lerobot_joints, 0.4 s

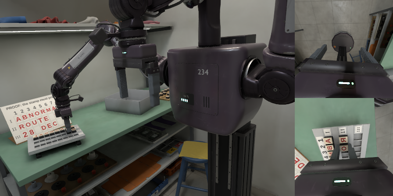R joints -24 133 -30 88 -29 40 -61, 377 -616 74, 0 0 -100, 15 99 0, 26. L joints 166 9 -124 105 -49 68 -172, 375 7 344, 0 0 -100, 0 -100 0, 110. Torso joints 667. Base. Camera 648 376 469, -61 -74 -27, -76 65 -8
{"right_j1.pos": -24.2, "right_j2.pos": 133.0, "right_j3.pos": -29.9, "right_j4.pos": 88.4, "right_j5.pos": -29.0, "right_j6.pos": 39.8, "right_j7.pos": -61.2, "right_grip.pos": 23, "left_j1.pos": 166.1, "left_j2.pos": 9.3, "left_j3.pos": -124.2, "left_j4.pos": 104.8, "left_j5.pos": -48.9, "left_j6.pos": 67.6, "left_j7.pos": -172.0, "left_grip.pos": 100, "t1.pos": 667.4, "forward.pos": 0.0, "left.pos": 0.0, "turn_left.pos": 0.0}

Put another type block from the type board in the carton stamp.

{"right_j1.pos": -25.8, "right_j2.pos": 132.0, "right_j3.pos": -29.1, "right_j4.pos": 87.8, "right_j5.pos": -28.6, "right_j6.pos": 38.9, "right_j7.pos": -61.0, "right_grip.pos": 34, "left_j1.pos": 166.0, "left_j2.pos": 9.3, "left_j3.pos": -124.2, "left_j4.pos": 104.8, "left_j5.pos": -48.9, "left_j6.pos": 67.6, "left_j7.pos": -172.1, "left_grip.pos": 100, "t1.pos": 667.4, "forward.pos": -0.1, "left.pos": 0.1, "turn_left.pos": 0.0}
